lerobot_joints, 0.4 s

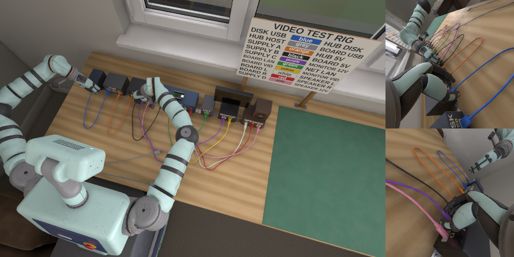R joints 106 36 -78 66 -81 66 111, 636 30 793, 8 0 -100, -7 100 0, 18, tips 13 24 104, 20 55 105, 5 53 104. L joints 99 79 -75 83 -72 83 85, 602 263 850, 6 0 -100, 0 100 0, 20, tips 13 -23 104, 20 -56 105, 5 -56 105. Torso joints 90. Base. Camera 171 -383 1792, 36 11 -93, 27 -96 -1
{"right_j1.pos": 106.2, "right_j2.pos": 36.3, "right_j3.pos": -78.0, "right_j4.pos": 66.3, "right_j5.pos": -81.2, "right_j6.pos": 66.2, "right_j7.pos": 110.7, "right_grip.pos": 22, "right_thumb_x.pos": 12.8, "right_thumb_y.pos": 23.9, "right_thumb_z.pos": 104.2, "right_index_x.pos": 20.4, "right_index_y.pos": 54.9, "right_index_z.pos": 105.2, "right_middle_x.pos": 5.2, "right_middle_y.pos": 53.5, "right_middle_z.pos": 104.3, "left_j1.pos": 99.2, "left_j2.pos": 78.8, "left_j3.pos": -74.7, "left_j4.pos": 83.1, "left_j5.pos": -71.8, "left_j6.pos": 82.6, "left_j7.pos": 85.5, "left_grip.pos": 25, "left_thumb_x.pos": 13.0, "left_thumb_y.pos": -23.2, "left_thumb_z.pos": 104.4, "left_index_x.pos": 19.8, "left_index_y.pos": -55.6, "left_index_z.pos": 105.1, "left_middle_x.pos": 5.4, "left_middle_y.pos": -55.9, "left_middle_z.pos": 104.7, "t1.pos": 90.1, "forward.pos": 0.0, "left.pos": 0.0, "turn_left.pos": 0.0}

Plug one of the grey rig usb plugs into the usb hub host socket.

{"right_j1.pos": 107.1, "right_j2.pos": 36.8, "right_j3.pos": -77.9, "right_j4.pos": 67.0, "right_j5.pos": -81.2, "right_j6.pos": 66.8, "right_j7.pos": 111.5, "right_grip.pos": 26, "right_thumb_x.pos": 12.4, "right_thumb_y.pos": 22.0, "right_thumb_z.pos": 104.2, "right_index_x.pos": 19.6, "right_index_y.pos": 55.7, "right_index_z.pos": 105.3, "right_middle_x.pos": 5.3, "right_middle_y.pos": 58.1, "right_middle_z.pos": 105.4, "left_j1.pos": 99.2, "left_j2.pos": 78.8, "left_j3.pos": -74.6, "left_j4.pos": 83.1, "left_j5.pos": -71.8, "left_j6.pos": 82.6, "left_j7.pos": 85.5, "left_grip.pos": 25, "left_thumb_x.pos": 13.2, "left_thumb_y.pos": -23.6, "left_thumb_z.pos": 104.5, "left_index_x.pos": 19.9, "left_index_y.pos": -55.5, "left_index_z.pos": 105.1, "left_middle_x.pos": 5.4, "left_middle_y.pos": -55.9, "left_middle_z.pos": 104.7, "t1.pos": 90.0, "forward.pos": 0.0, "left.pos": 0.0, "turn_left.pos": 0.0}
